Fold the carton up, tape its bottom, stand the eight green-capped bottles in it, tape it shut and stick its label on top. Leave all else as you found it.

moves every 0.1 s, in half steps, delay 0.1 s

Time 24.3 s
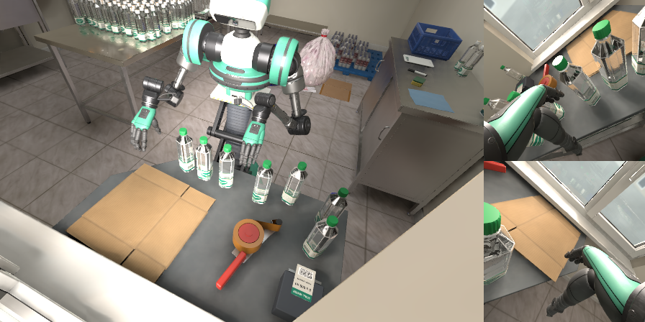C546 R415660428501600500468500405096t515488623i521606624m504606625r487607622l472604602e415661519 L513658416500600500533501595096t515512623i521394624m504394625r487393622l472396602e578662475

hold
R500492500 L500492500
R500476500e498478502 L500476500e494482503
R500460500e498456506 L500460500e493464509
R500452502e499442510 L500452500e497450516
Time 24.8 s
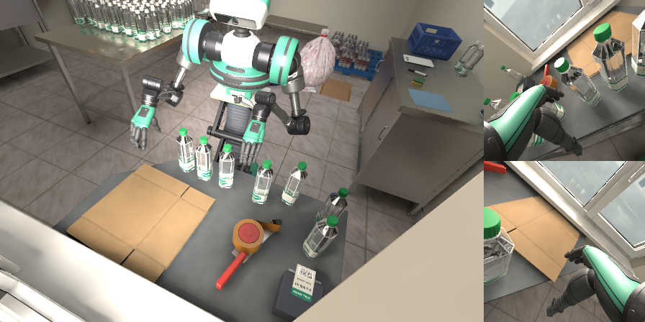C546 R414657428501600500468500405096t515488623i521606624m504606625r487607622l472604602e415660519 L513655416500600500533500595096t515512623i521394624m504394625r487393622l472396602e578661475

R502466504500500500500e499454510 L500466504e497460514
R500482500e499472508 L500482502e497478512
Le498494506
hold
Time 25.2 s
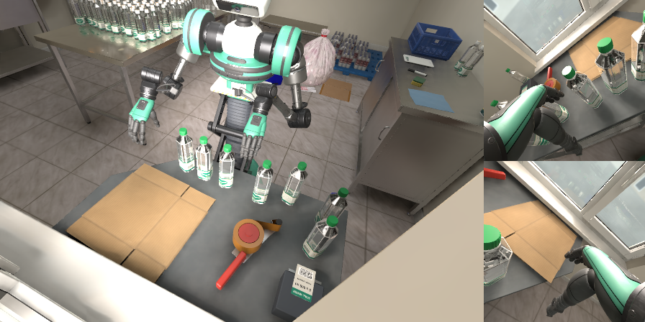C546 R415651428501600500468500405096t515488623i521606624m504606625r487607622l472604602e415650520 L513649417500600500533500595096t515512623i521394624m504394625r487393622l472396602e577653477

hold
hold
hold
R476474494485500507500 L495492465500516494500
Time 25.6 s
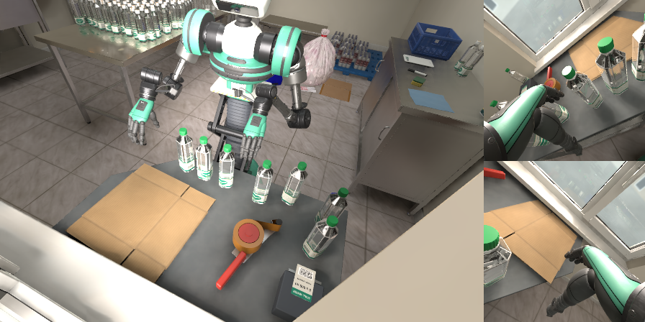C546 R414651428501600500468500405096t515488623i521606624m504606625r487607622l472604602e415650520 L513649416500600500533500595096t515512623i521394624m504394625r487393622l472396602e576653477

R449444486471500514500 L494480425501532488500
R419402481454498524500 L518456381499540490500
R409374478447490530500 L548430359496538500500
R426370474473470516500 L572396361491530509500
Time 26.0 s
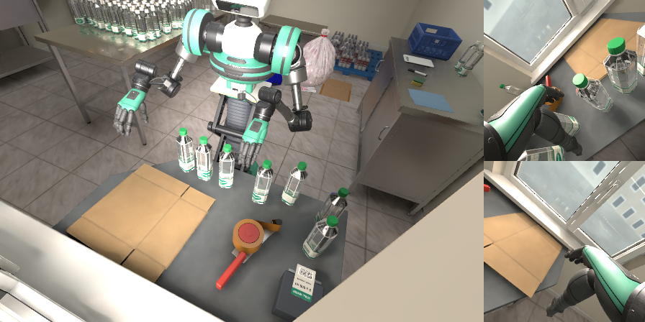C546 R403637424490597477470475408096t515488623i521606624m504606625r487607622l472604602e412649523 L515643400506600499551498586096t515512623i521394624m504394625r487393622l472396602e575649466

R450380474506450495500 L580370380487522515500
R448378498523452484500 L582352402482512519500
R436378527521470484500 L579350424482504521500
R441402535513490491500 L564370453483498517500
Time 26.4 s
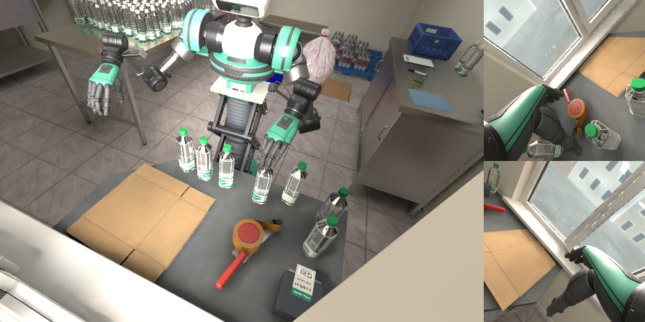C546 R391613421498597477496477403096t515488623i521606624m504606625r487607622l472604602e399636513 L530618377495599490562511578096t515512623i521394624m504394625r487393622l472396602e576636449

R460438527506500497500 L548402476485494511500
R481474514 L527444488
L513476493
L502496496
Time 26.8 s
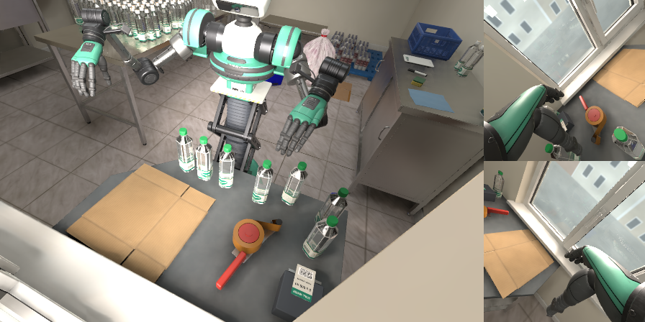C546 R384602426501598481497482402096t515488623i521606624m504606625r487607622l472604602e392625508 L538601372489598482559521578096t515512623i521394624m504394625r487393622l472396602e578627442

hold
hold
hold
hold
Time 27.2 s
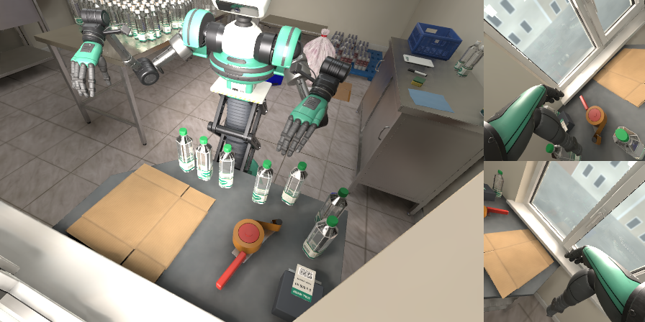C546 R384602426501598482497482402096t515488623i521606624m504606625r487607622l472604602e392625508 L538600371489598482559521578096t515512623i521394624m504394625r487393622l472396602e578626441

hold
B502502498
B510507494
B520514488
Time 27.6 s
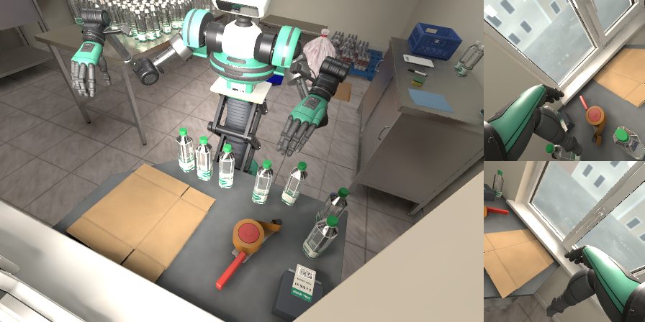C546 R384602426501598481497481402096t515488623i521606624m504606625r487607622l472604602e392625508 L538600371489598482559521578096t515512623i521394624m504394625r487393622l472396602e578626441

B528520483
B531523481
B529522482
B522516486
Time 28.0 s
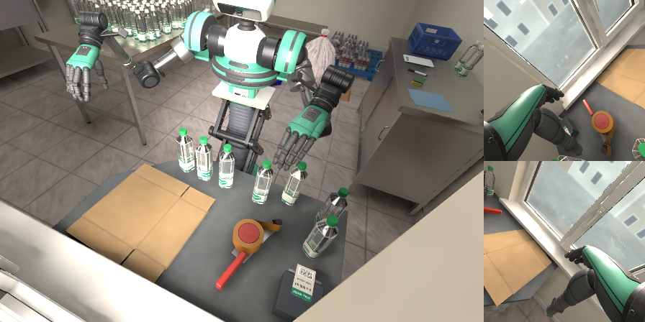C546 R383603418500598482492482402096t515488623i521606624m504606625r487607622l472604602e395625502 L535601356488598483563521575096t515512623i521394624m504394625r487393622l472396602e578626427

B511508492
hold
hold
hold
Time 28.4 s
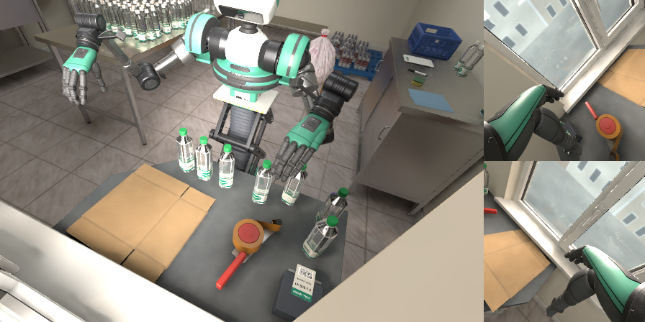C546 R383603415500598482490482402096t515488623i521606624m504606625r487607622l472604602e396625497 L533601350488598483564521574096t515512623i521394624m504394625r487393622l472396602e577626418

hold
hold
hold
hold
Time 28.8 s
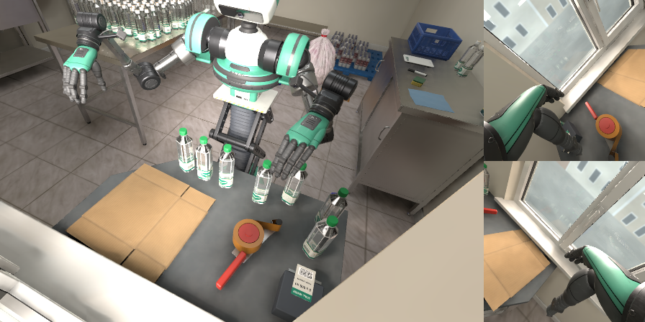C546 R383602416500598482490482402096t515488623i521606624m504606625r487607622l472604602e396625498 L533601351488598483564521574096t515512623i521394624m504394625r487393622l472396602e577626418

hold
hold
hold
hold
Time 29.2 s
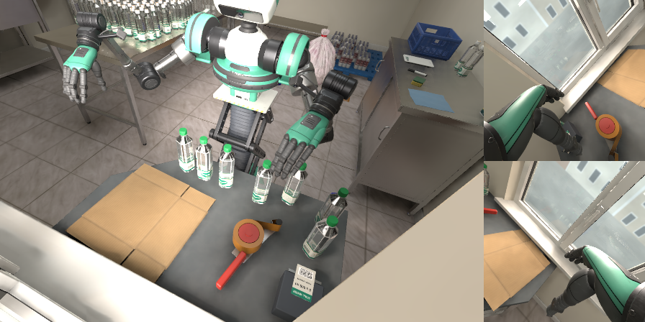C546 R383602416500598481490482402096t515488623i521606624m504606625r487607622l472604602e396625498 L533600351488598483564521574096t515512623i521394624m504394625r487393622l472396602e577626418

Li501500500r500505501
Lm501500500r500528499l501515506
Li502500500m502500500r501560477l505546502
Lr502559452l507563478
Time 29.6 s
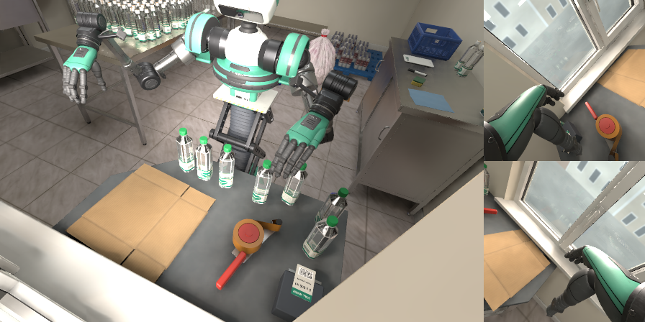C546 R383602416500598482490482402096t515488623i521606624m504606625r487607622l472604602e396625498 L533600351488598483564521574096t515512623i522394624m504394625r487412622l473405606e577626418

Lr504534448l506547454
Lr502508467l504519457
Ll500501478
Ll501500496
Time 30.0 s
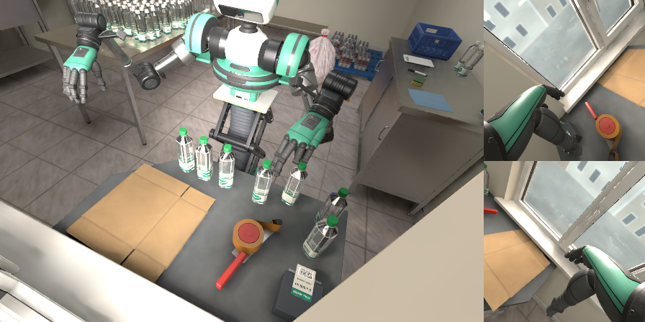C546 R383602416500598482490482402096t515488623i521606624m504606625r487607622l472604602e396625498 L533600351488598483564521574096t515512623i523394624m506394625r490460568l478462564e577626418

Lr500500499l501500498
Ri501500500r500495501 Lr500500499
Rm501500500r500472499l501485506 Ll500499498
Ri502500500m502500500r501440477l505454502
Rr502441452l507437478
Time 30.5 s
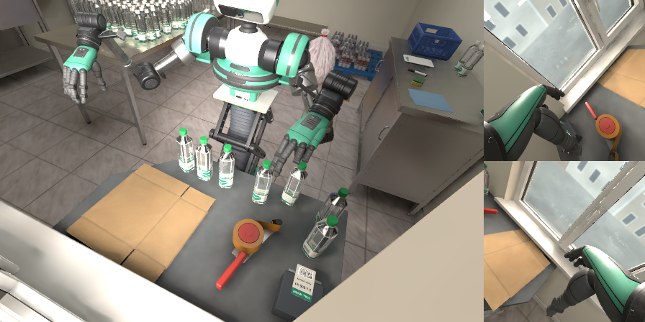C546 R383602416500598482490482402096t515488623i522606624m504606625r487588622l473596606e396625498 L533600351488598483564521574096t515512623i523394624m506394625r490460566l479461560e577626418

Rr505466447l506453454
Rr502492467l504481457
Rl500499478
Rl501500496
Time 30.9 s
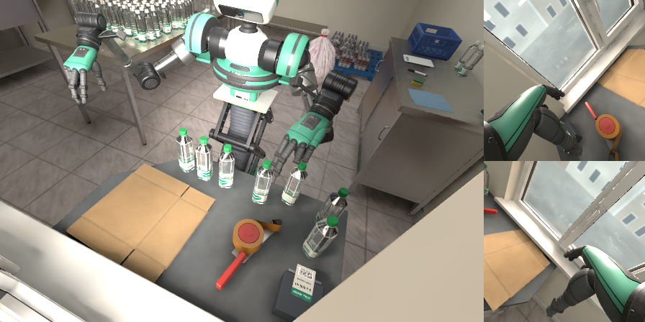C546 R383602416500598482490482402096t515488623i523606624m506606625r490540568l478538564e396625498 L533600351488598483564521574096t515512623i523394624m506394625r490460566l479461560e577626418

Rt500504501i501493501m500496500r500500499l501500498 L491502509500502500500t500496501i501507501m500504500
Rt500510501i501487501m500490500 L469510532502506498500t500490501i501513501m500510500e505506506
Rt500511501i500486501m500488500l500501498 L443520556504512496500t500489501i500514501m500512500e513508511
Rt500513500i500488500m500488500 L423526576504516494500t500487500i500512500m500512500e521504512
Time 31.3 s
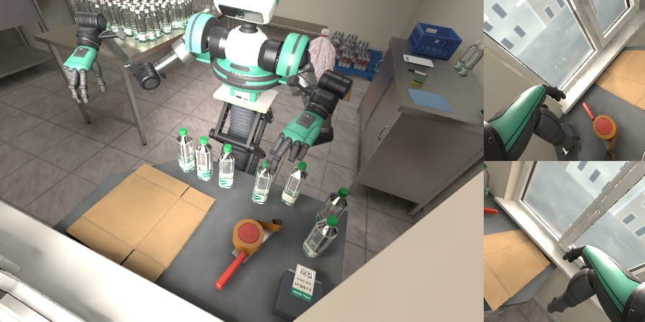C546 R383602416500598482490482402088t515495624i524595626m506600625r490540566l479539560e396625498 L529602355488598484566520572088t515505624i524405626m506401625r490460566l479461560e578627419

Rt500512500i500489500m500488500 L412530589507520493500t500488500i500511500m500512500e511506509
Rt500512500i500496500m500488500 L408530593507520493500t500488500i500504500m500512500e498506504
Rt500507500i500496500m500495500 L406532593506520495500t500494500i500504500m500505500e494500498
Rt500505500i500497500m500495500 L406532593506520495500t500495500i500503500m500505500e484502495
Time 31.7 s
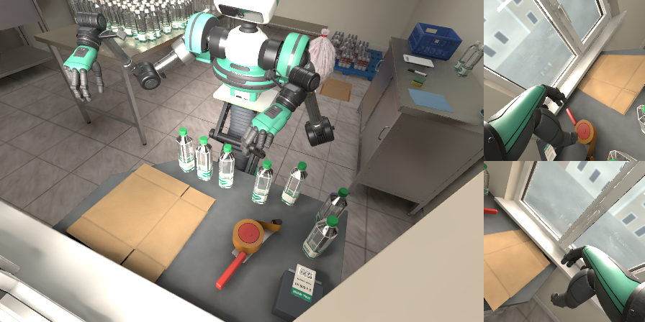C546 R383602416500598482490482402061t515509624i524585626m506585625r490540566l479539560e396625498 L512608372492599489576514564061t515491624i524415626m506416625r490460566l479461560e580628420

Rt500506500i500496500r500500499l500500499 L406532593506520495500t500494500i500505500r500500499l500500499
Rt499500500i500499500m500499500 L406530593506522495500t499500500i500501500m500501500r500499500e463500487
Rt499500500m501499500 L406530593506522495500t499500500m501501500r500500501e461494485
Rt500498500 L408530591506520495500t500501500i500499500r500500501e449498486
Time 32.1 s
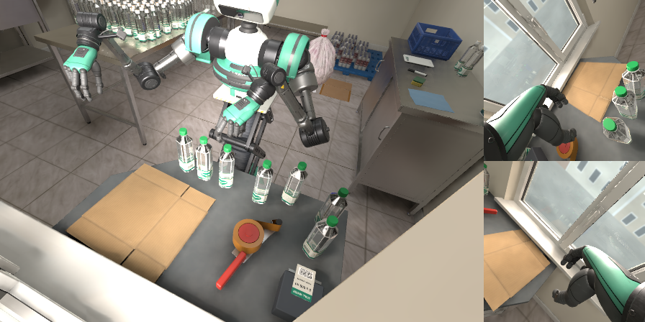C546 R383602416500598482490482402054t515513624i524582626m506582625r490540565l479539559e396625498 L491615393495600494586507551055t515488624i524419626m506418625r490459566l479461559e573628418

Rm500499500r500500501 L406530591506520495500m500501500
L406532591506520495500
L419536582506518495500
Ri500499500 L447548554504512496500
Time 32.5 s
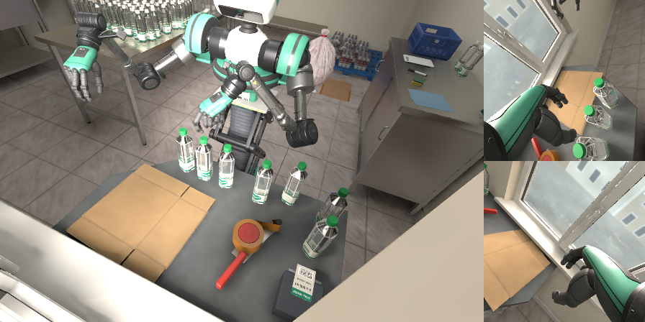C546 R383602416500598482490482402055t515512624i524582626m506581625r490540566l479539559e396625498 L475621409499600498591502541054t515488624i524418626m506419625r490460566l479461559e563629417

L476552528
L493534509
hold
hold
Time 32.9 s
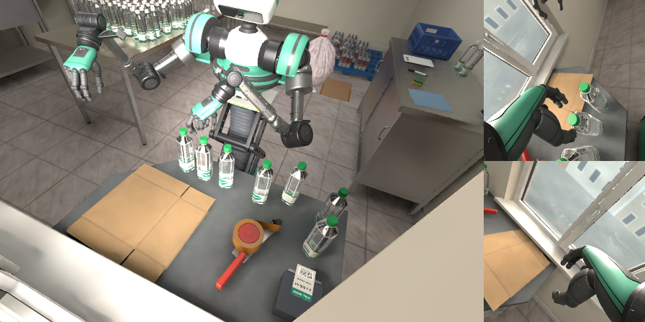C546 R383602416500598482490482402054t515512624i524581626m506581625r490540566l479539559e396625498 L470629415500600500593500537054t515488624i524418626m506419625r490460566l479461559e559633419

hold
L500522498t500498500i500502500m500502500
L500544496t500493500i500507500m500507500
L500558496t500488500i500512500m500512500
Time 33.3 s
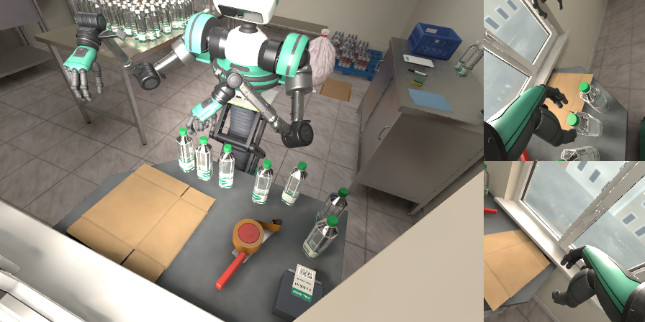C546 R383602416500598482490482402054t515512624i524581626m506581625r490540566l479539559e396625498 L470631414500600500593500537052t515487624i524419626m506420625r490460566l479461559e560633419

L498552496t500489500i500512500m500512500
L498534498t500490500i500513500m500512500
Lt500490500i500506500m500505500
L500502500t500492500i500506500
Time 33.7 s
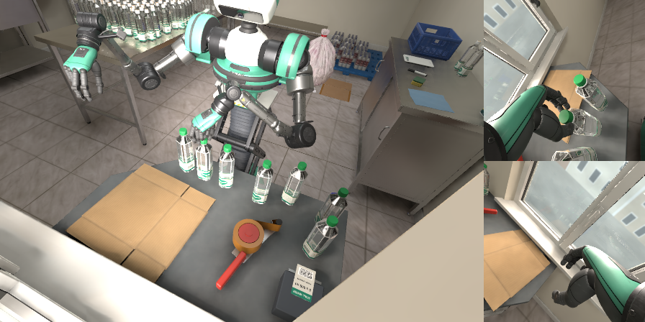C546 R383602416500598482490482402054t515512624i524581626m506581625r490540566l479539559e396625498 L469640414500600500593500537026t515474625i524434626m506434626r490460566l479461559e564637423

Lt501495498i499503499m500504498r500500499
Lt502481493i498511496m500512495r500500497l500500498
Lt504468486i497516493m499518492l501500497
Lt503474490i498512495m500514494r500500497
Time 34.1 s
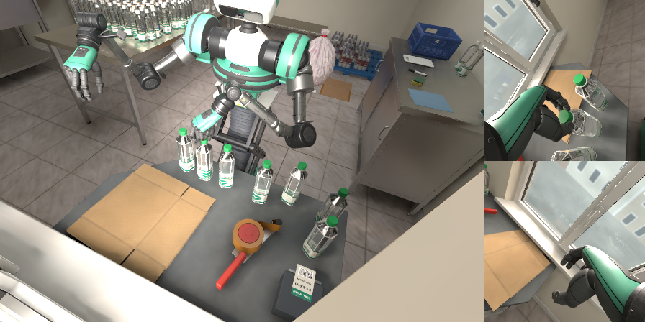C546 R383602416500598482490482402054t515512624i524581626m506581625r490540566l479539559e396625498 L470640414500600500593500537022t515473624i523438625m506435625r490460565l478461558e564637423

Lt502476492i499510497m500513495r500500497l501499497
Lt502477492r500500497
L500494500r500500497l500500498
L500470498r500500497l500500498
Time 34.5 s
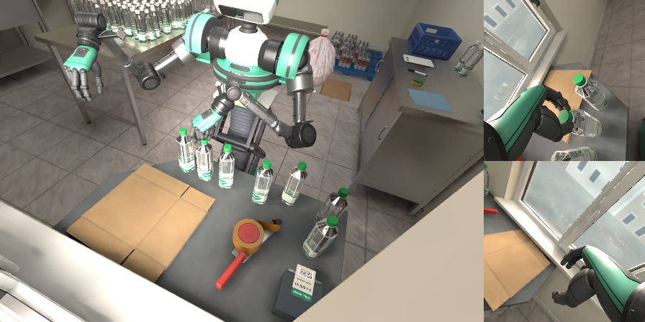C546 R383602416500598482490482402054t515512624i524581626m506581625r490540566l479539559e396625498 L470640414500600500593500537021t515472624i524438625m506435625r490460561l479460555e564637423

L499440488
L502418456t502473490i498512496m499515494r500499497l500499498
L509412420t503470488i497513495m499517493
L527420396t503466485i497515494m499518491
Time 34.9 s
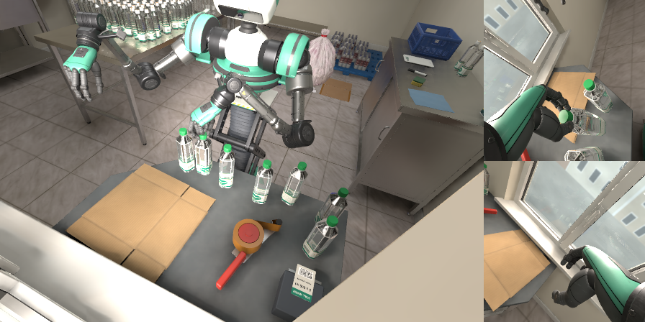C546 R383602416500598481490482402054t515512624i524581626m506581625r490540566l479539559e396625498 L470629408500600500593500537021t515472624i524438625m506435625r490459558l479460552e560633419

L547434392t503467486r499499499l500499499
L578460402
L603478418r499499499
L620492430500500500500
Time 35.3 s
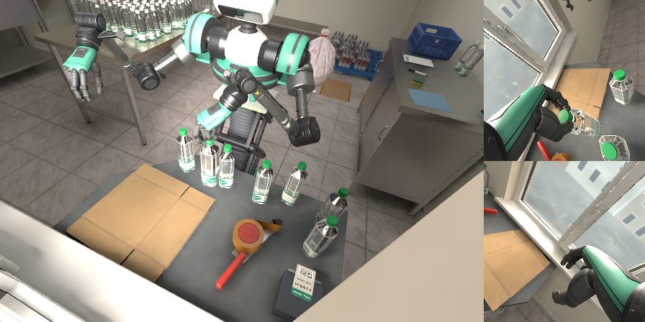C546 R383603416500598482490482402054t515512624i524581626m506581625r490540566l479539559e396625498 L484618386500600500593500537020t516472624i524439625m506435625r490458557l478458551e567624414

L624494434
L624496434t503468486i498514495m499517492r500499499
L622496434
L622496436
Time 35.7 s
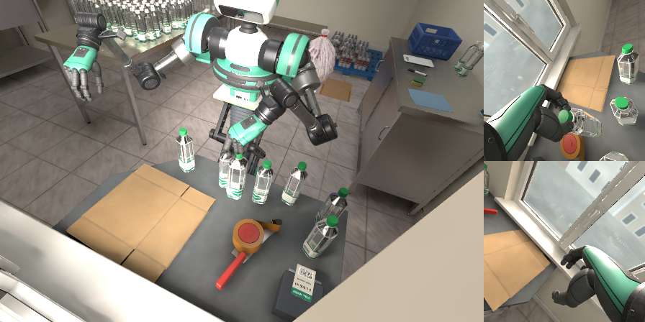C546 R383602416500598481490482402054t515512624i524581626m506581625r490540566l479539559e396625498 L505618374500600500593500537020t516471624i524439625m506435625r490458556l478458551e580623417

L622496436
L622496438
L623500442
L625514466e548496532
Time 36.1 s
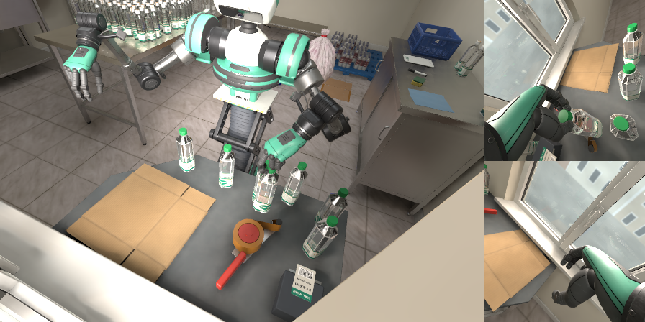C546 R383602416500598482490482402054t515512624i524581626m506581625r490540566l479539559e396625498 L530618361500600500593500537019t516471624i525439625m505435625r490457556l478458551e591620421

L623532496t502469487i497513495m500518492r500499500
L612552529
L595562546
L559568539
